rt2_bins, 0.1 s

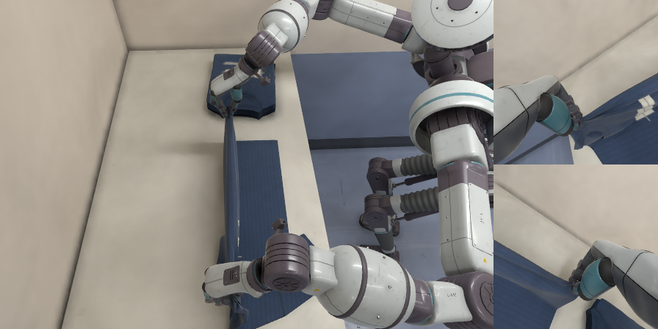R 775 224 196, 1 0 -100, 95 32 1, 0, tips 21 45 154, 30 63 155, 7 61 154. L 587 798 193, -1 0 -100, -95 -31 1, 0, tips 21 -44 154, 30 -63 155, 6 -62 155. Base. Camera 475 1052 1049, 16 -59 -79, -96 -27 0

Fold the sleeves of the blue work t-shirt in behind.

0 132 129 122 128 129 128 255 128 128 128 128 128 128 128 128 128 132 129 122 128 128 128 255 128 128 128 128 128 128 128 128 128 128 128 128
